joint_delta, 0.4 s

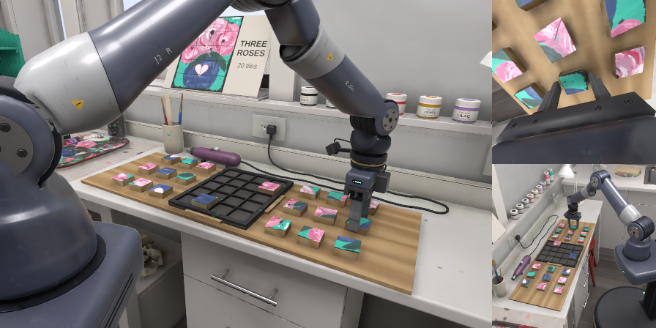R joints 62 64 61 0 55 -118, 325 -510 33, 0 -1 -100, 82 -57 1, 56. Torso joints 491. Base. Camera -275 -266 381, 94 0 -35, 0 -100 1

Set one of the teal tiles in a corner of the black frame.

R500502499500501500479 B500500500
